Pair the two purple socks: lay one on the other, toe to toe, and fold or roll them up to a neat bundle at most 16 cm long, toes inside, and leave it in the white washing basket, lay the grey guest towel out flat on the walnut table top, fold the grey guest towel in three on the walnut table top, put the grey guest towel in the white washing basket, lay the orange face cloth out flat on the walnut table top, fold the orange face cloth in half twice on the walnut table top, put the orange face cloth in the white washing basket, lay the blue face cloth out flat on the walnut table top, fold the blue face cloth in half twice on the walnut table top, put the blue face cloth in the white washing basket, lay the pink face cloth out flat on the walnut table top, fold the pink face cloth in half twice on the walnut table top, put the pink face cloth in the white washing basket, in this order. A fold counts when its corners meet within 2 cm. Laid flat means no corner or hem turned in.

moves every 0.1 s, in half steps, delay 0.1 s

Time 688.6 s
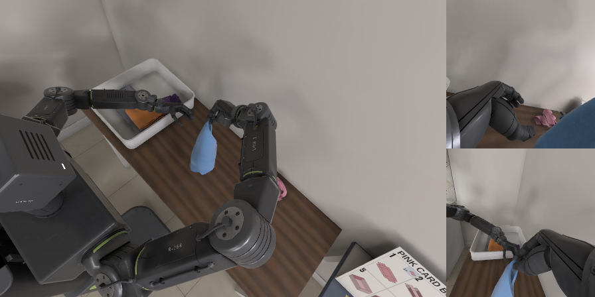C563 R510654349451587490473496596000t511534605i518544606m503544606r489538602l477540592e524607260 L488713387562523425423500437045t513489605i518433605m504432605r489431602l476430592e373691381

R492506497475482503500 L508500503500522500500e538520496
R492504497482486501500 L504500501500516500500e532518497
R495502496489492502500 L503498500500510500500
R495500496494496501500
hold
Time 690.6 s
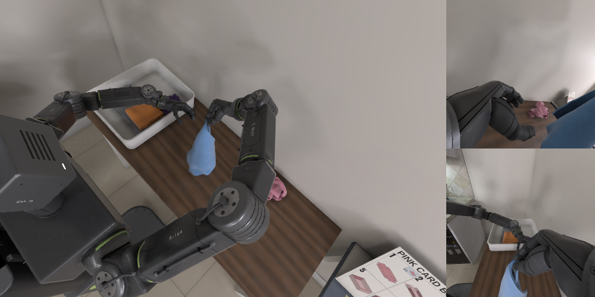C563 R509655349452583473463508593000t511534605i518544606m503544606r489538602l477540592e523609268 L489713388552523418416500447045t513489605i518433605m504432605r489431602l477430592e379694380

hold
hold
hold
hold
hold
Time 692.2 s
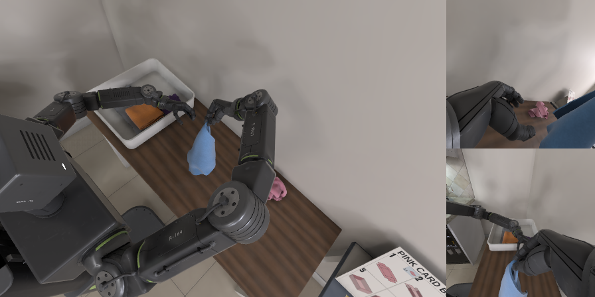C563 R509655349452583473463509593000t511534605i518544606m503544606r489538602l477540592e523609268 L489713387552523418415500447045t513489605i518433605m504432605r489431602l477430592e379694380

L531500473498514499500t500495500i500503500l500502500
L543502463498518499500t500498500i500502500m500502500r500502500l500500499
L554500455498522499500t500497500i500502500r500502500l500502500
L558500453498522499500t500492499i500505499m500503499r500503500l500503500
L559500452498524499500t500499500i500501500m500501500
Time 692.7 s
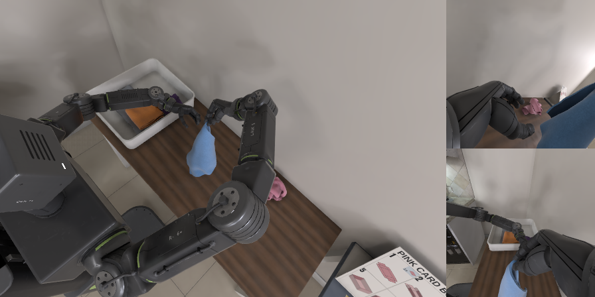C563 R509655349452583473463509593000t511534605i518544606m503544606r489538602l477540592e523609268 L498713380540521411409500459035t513484605i518437605m504435605r489435602l477433592e392696380

L557500451498524499500t500495499i500503500m500503500r500503500l500503500
L557500451498524499500t500501500i500501500m500502500l500501500
L557500451498524499500t500498500m500501500r500503500l500503500
L556502452497522500500t500493499i500504499m500501499
L554500455497522500500t500501500i500500501m499500500r500502500e592482474
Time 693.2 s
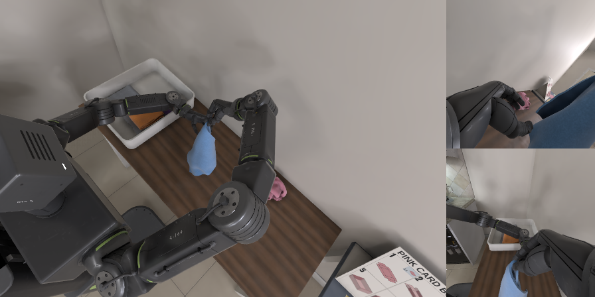C563 R509655349452583473463509593000t511534605i518544606m503544606r489538602l477540592e523609268 L509714370524519405403500476030t513481604i518439605m504437605r489439602l476437592e411696376

L542500464498516499500t500497500i500502500m500502500e576480480
L528498473500512500500t500503501i500500501m500501501e555484484
L512498484m500502501e530492490
Li500499500m500501500
hold
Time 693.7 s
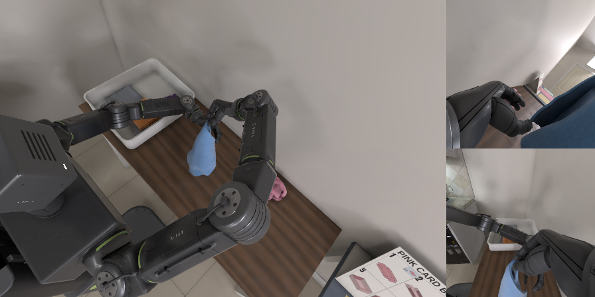C563 R509655348452583473463508593000t511534605i518544606m503544606r489538602l477540592e523609268 L517714364514518403401500486028t513480605i517441606m503440606r489440602l476438592e421694373

hold
hold
hold
hold
hold
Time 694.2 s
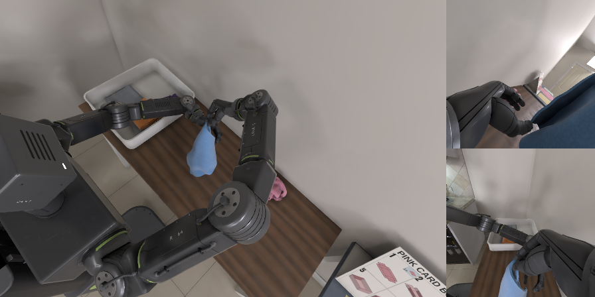C563 R509655349452583473463508593000t511534605i518544606m503544606r489538602l477540592e523609268 L517714364514518403401500486028t513481605i518440605m503440605r489440602l476438592e421694373

hold
hold
hold
hold
hold
hold
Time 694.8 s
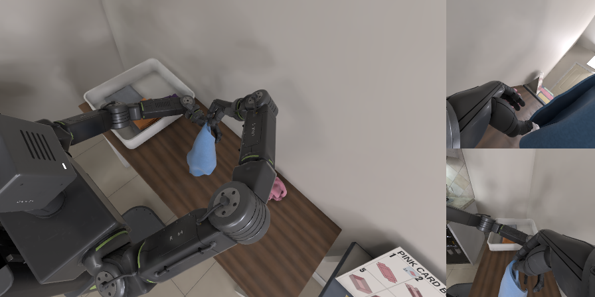C563 R509655349452583473463508593000t511534605i518544606m503544606r489538602l477540592e523609268 L517714364514518403401500486028t513481605i518440605m503440605r489440602l476438592e421694373

hold
hold
hold
hold
hold
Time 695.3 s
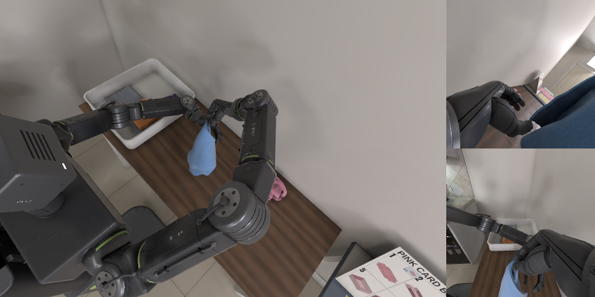C563 R509655349452583473463508593000t511534605i518544606m503544606r489538602l477540592e523609268 L517714364514518403401500486028t513481605i518440605m503440605r489440602l476438592e421694373

hold
L498498496i500501500m500501500l500501500
L500498490t500499500m500499500r500501500l500502500
L503500482500502500500i500501500m500501500
L507500475i500502500m500502500r500501500
L509498472500504500500t500495499i500503500m500501500r500501500
L512498471t500499500i500502500m500502500r500502500l500502500
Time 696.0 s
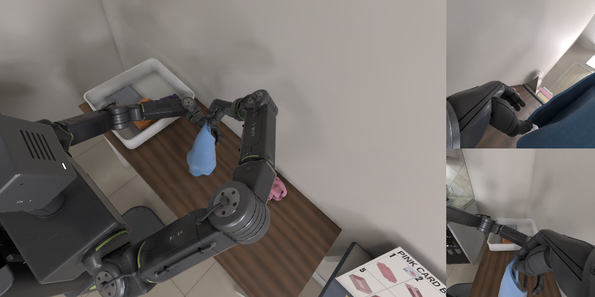C563 R509655349452583473463508593000t511534605i518544606m503544606r489538602l477540592e523609268 L518714360512518402401500487023t513478604i517443605m503441605r489441602l476440592e422694372

L512498471500504500500t500496500i500502500m500501500r500506500l500506500
L513498472t500501500i501500500m500502500r500501500l501501500
L510498477i500499500m500501500
L506498485i500499500
hold
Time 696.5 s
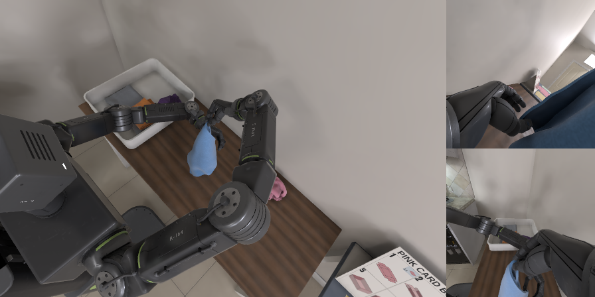C563 R509655348452583473463508593000t511534605i518544606m503544606r489538602l477540592e523609268 L521714356511518402401499489022t513478604i518443605m503443605r489443602l477441592e424695370

hold
hold
L497498498i500501500r500501500l500501500
Lt500495499i500503499m500501500r500503500l500503500
L494498498501496498500t500498500i500503500m500502500l500502500
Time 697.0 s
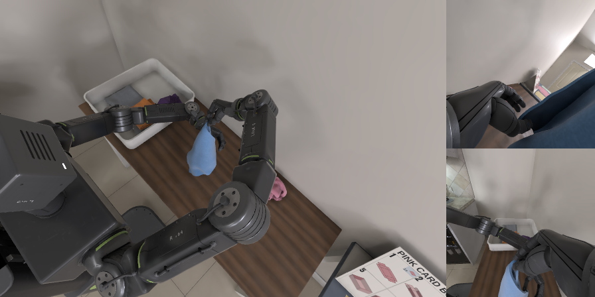C563 R509655349452583473463508593000t511534605i518544606m503544606r489538602l477540592e523609268 L521714355511518402401499489021t513477604i518444605m503443605r489444602l477442592e424695370

L494498498501494498500i500501500m500501500r500504500l500504500
L493498500500494500500t500495499i500503499m500501499r500504500l500505500
L493498500500494500500t500497500i500504500m500504500r500505500
L493498500500492500500t500497500l500503500
L493498500500492500500i500503501m500504501r500504500l500504500
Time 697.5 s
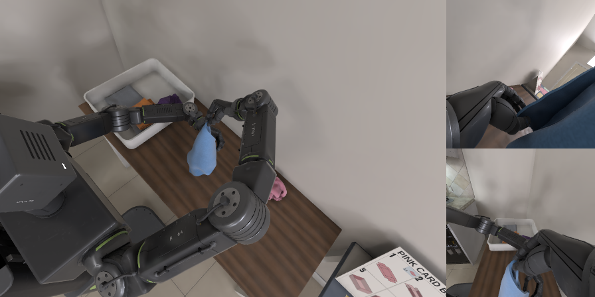C563 R509655349452583473463508593000t511534605i518544606m503544606r489538602l477540592e523609268 L520714356516518403401500483011t513473604i518449605m503448605r489451602l477449592e420696371

L493496500500492500500t500497500i500505500m500505500r500506500l500506500
L494496498498494499500t500497501i500505500m500505500r500506500l500506500
L494498498500494500500i500506500m500505500r500506500l500506500
L496500499500496500500t500496500i500506500m500505500r500506500l500506500
Lt500494500i500507499m500505500l500505500
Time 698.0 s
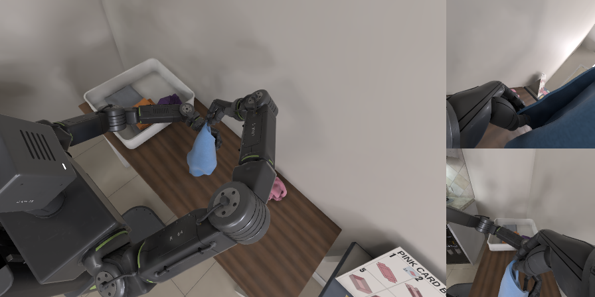C563 R509655349452583473463508593000t511534605i518544606m503544606r489538602l477540592e523609268 L519714356520518404402500479003t513471605i518455606m503455606r489460603l477458592e417698372

Lt500493500i500507498m500506500
Lt499495499m500506499
Lt500490497i499507497m500503498
Lt501483494i498511496m500504497
Lt501478492i498513495m501506497
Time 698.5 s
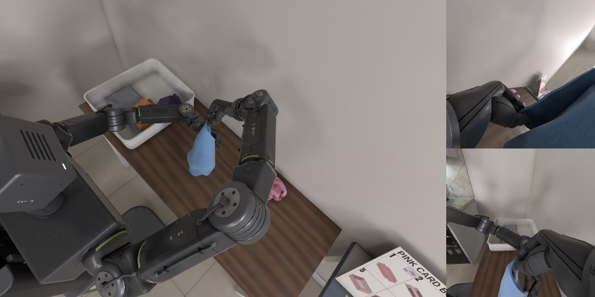C563 R509655349452583473463508593000t511534605i518544606m503544606r489538602l477540592e523609268 L519714356521518404402500479001t513470606i519456606m503458606r489462603l477460592e417698372

Lt501478492i498514494
hold
hold
Li494511496
hold
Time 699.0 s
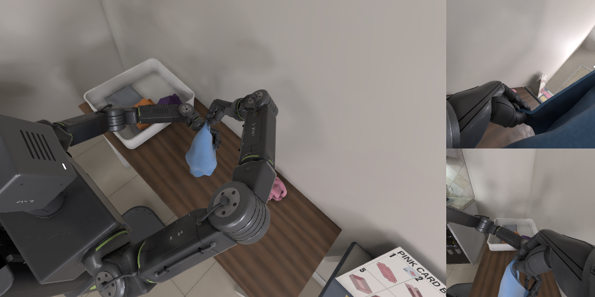C563 R509655349452583473463508593000t511534605i518544606m503544606r489538602l477540592e523609268 L519714356521518404402500479000t511468605i520457606m504458606r489462603l477460592e417698372

hold
Li497513495
hold
hold
hold
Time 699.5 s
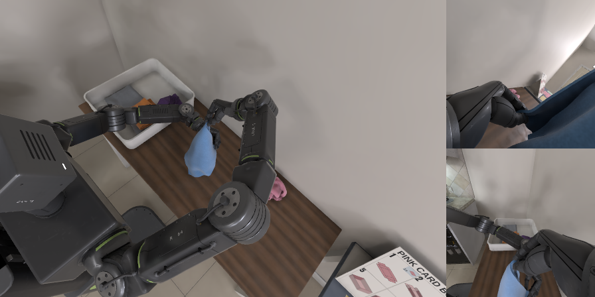C563 R509655349452583473463508593000t511534605i518544606m503544606r489538602l477540592e523609268 L519714356521518404402500479000t510468605i517456606m504458606r489462603l477460592e417698372

hold
hold
hold
hold
hold
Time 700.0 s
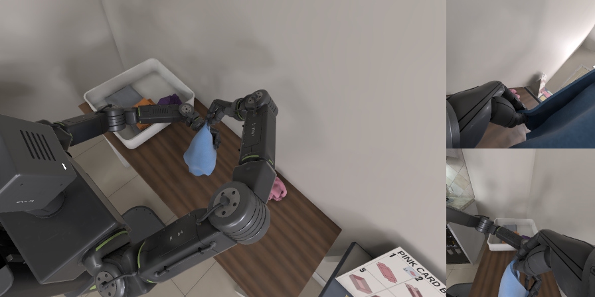C563 R509655349452583473463508593000t511534605i518544606m503544606r489538602l477540592e523609268 L519714356521518404402500479000t509468605i517456606m504458606r489462603l477460592e417698372

hold
hold
hold
hold
hold
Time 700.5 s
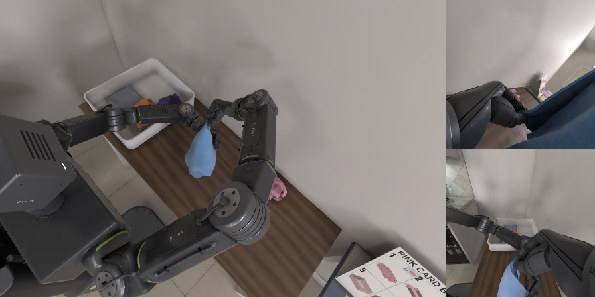C563 R509655349452583473463508593000t511534605i518544606m503544606r489538602l477540592e523609268 L519714356521518404402500479000t509468605i517456606m504458606r489462603l477460592e417698372

hold
hold
hold
hold
hold
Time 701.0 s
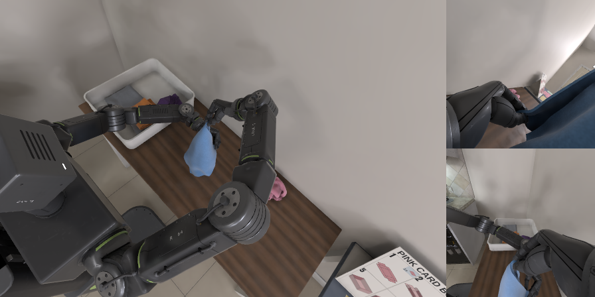C563 R509655349452583473463508593000t511534605i518544606m503544606r489538602l477540592e523609268 L519714356521518404402500479000t509468605i517456606m504458606r489462603l477460592e417698372

hold
hold
hold
hold
hold
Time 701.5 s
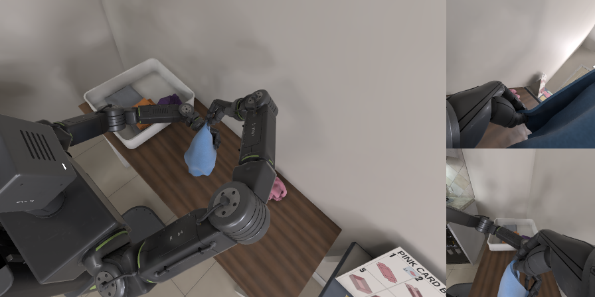C563 R509655349452583473463508593000t511534605i518544606m503544606r489538602l477540592e523609268 L519714356521518404402500479000t509468605i517456606m504458606r489462603l477460592e417698372

hold
hold
hold
hold
hold
hold
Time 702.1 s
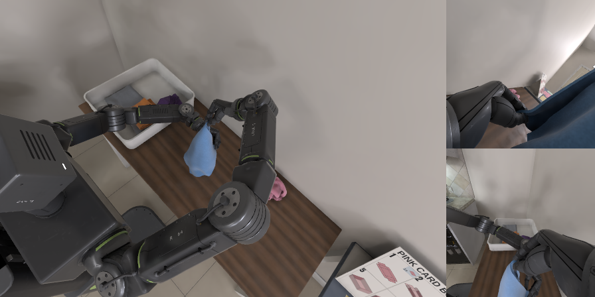C563 R509655349452583473463508593000t511534605i518544606m503544606r489538602l477540592e523609268 L519714356521518404402500479000t509468605i517456606m504458606r489462603l477460592e417698372

hold
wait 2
R504498495504502498500 L494494505503498500500
R508498493508504496500e512510487 L486488515508498499500
R518500489515508494500e521514468 L474478531514496498500e471480528
R526502485519512492500e525512457 L466470545522494497500e459470537
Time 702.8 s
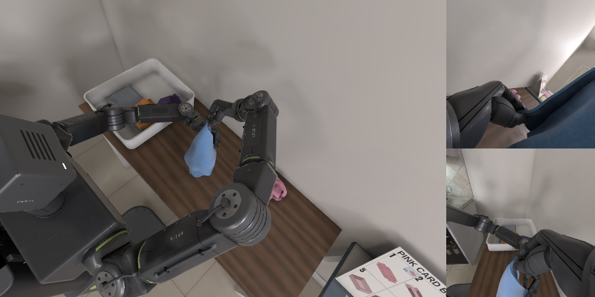C563 R510655348452585476465506593000t511534605i518544606m503544606r489538602l477540592e524610264 L518713357522521405402501478000t509468605i517456606m504458606r489462603l477460592e414696374

R534502485523514490500 L460466553525492497500
R535502484526516489500 L458464556528490496500
R534504485526516489500 L461464555530490497500
R532506487524516488500 L466464552531490496500
R532506491522516487500 L471464545531490496500
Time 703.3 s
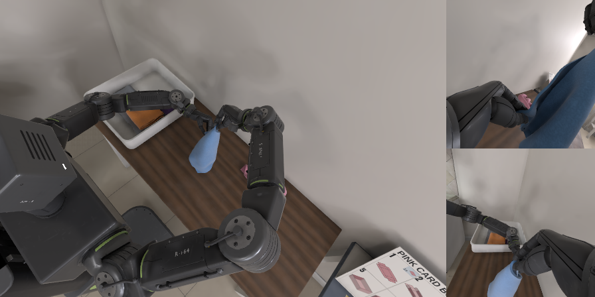C563 R518656346458591497475491596000t511534605i518544606m503544606r489538602l477540592e529611252 L510707370529539413404508472000t509468605i517456606m504458606r489462603l477460592e403689382

R529508495522516487500 L474464541529490495500
R525508497521514488500 L478464539529490495500
R524508498521514488500 L482464537529490495500
R523510500520514490500 L485464534529488495500
R523510500520514490500 L487464530529488495500e475462516
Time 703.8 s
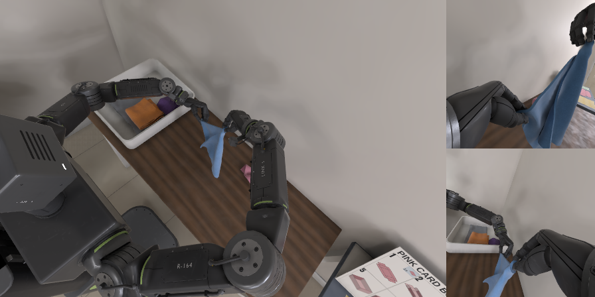C563 R526659346468593519486475596000t511534605i518544606m503544606r489538602l477540592e531613244 L506699380538558428408520467000t510468605i517456606m504458606r489462603l477460592e395682387

R522512501520514490500 L488466529530488493500
R520512503518514489500 L489466527530488493500
R520514503518512489500 L491466526530486493500
R519516504517512490500 L492466524530486493500
R521516506517512490500 L492470524530486493500
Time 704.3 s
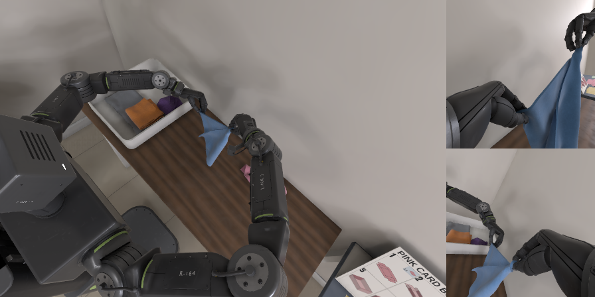C563 R531662348478591535493463592000t511534605i518544606m503544606r489538602l477540592e533616239 L504692387548571448413533464000t510469605i517456606m504458607r489462603l477460592e389674389

R521516506517514490500 L493472522530484493500
R520518507517514490500 L494474521530484493500
R518520506517514490500 L493478520530484493500
R520522507516514492500 L492482517529484495500
R520524507516514492500 L494484515529484495500
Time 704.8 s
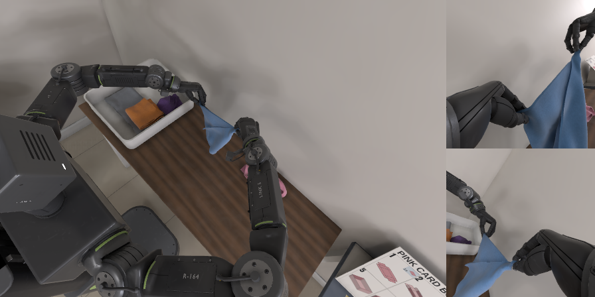C563 R536666351488587548499451587000t511534605i518544606m503544606r489538602l477540592e535621237 L503687393557577472419545463000t510469605i517456606m504458607r489462603l477460592e385668391

R518524509515514494500 L495486514529482495500
R518528509513514492500 L495486514529482495500
R518532509513514492500 L495488514528482496500
R520536510514514491500 L496488515528480496500
R520540510515514494500t503511497i499494498 L498490513528480496500
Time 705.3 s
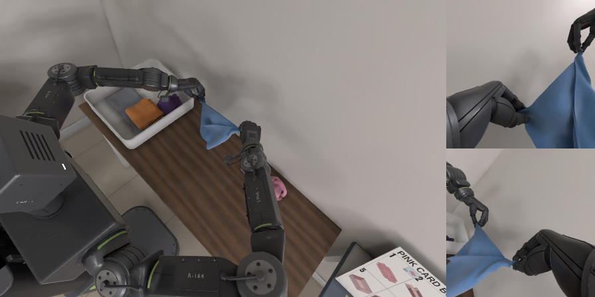C563 R541673354498581558505442581000t511534605i518544606m503545607r489538602l477540592e538629238 L502685398561579497426556463000t510468605i517456606m504458607r489462603l477460592e383671390

R522542511515514494500t503513496i499493497m501495497 L497492510529480495500
R519542512512514494500t503514495i499492497m501494497 L497494508528480496500
R517540510512512494500t503516494i499491496 L497496508526480495500
R513532510509510494500t503517493i499490496m501492496 L498496506521484496500e509518494
R511524506508506496500 L496496505512490497500
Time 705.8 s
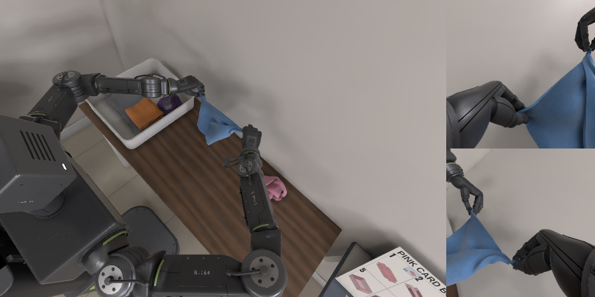C563 R546682357507575565510434575000t511535605i518544606m503545607r489538602l477540592e541640240 L502683401562575522433565465000t510468605i517456606m504458607r489462603l477460592e385678388

R506512502504504498500 L496496502507494498500
Rt503517493 L497498500503498500500
R500498497
hold
hold
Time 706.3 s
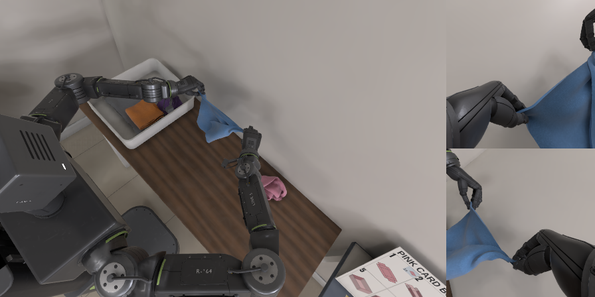C563 R546684357509574566511433573000t511535605i518544606m503545607r489538602l477540592e541643240 L502683401562574526434567465000t510468605i517456606m504458607r489462603l477460592e385679388

hold
hold
hold
hold
hold
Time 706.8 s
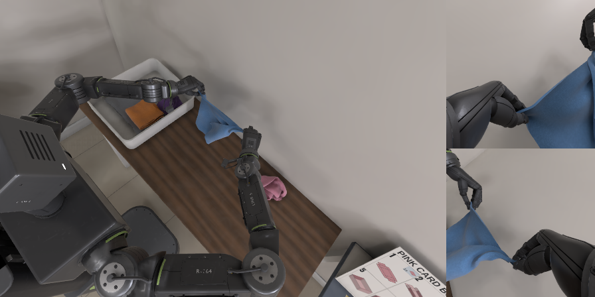C563 R546684357509574566511433573000t511535605i518544606m503545607r489538602l477540592e541643240 L503683401562574526434567465000t510468605i517456606m504458607r489462603l477460592e385679388

hold
hold
hold
R496498495502498504500 L494498495
R493498490506498509500 L489498492499500502500
